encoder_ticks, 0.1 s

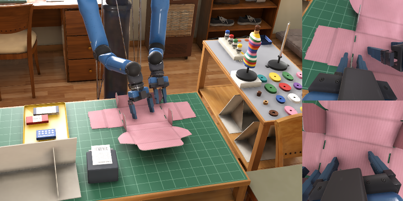R joints -19 29 79 1 -81 -3, 663 -4 20, 42 17 -89, 38 -92 0, 94. L joints -17 8 107 -13 -75 17, 600 104 36, 67 2 -74, 2 -100 0, 30. Torso joints 587. Base. Camera 2184 -420 1190, -79 23 -57, 24 97 6
1827,2378,2951,2065,1121,2014,94,1852,2141,3270,1903,1189,2240,30,587,0,0,2048

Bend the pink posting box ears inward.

1828,2379,2931,2066,1129,2011,94,1866,2195,3203,1920,1172,2228,30,587,0,0,2048
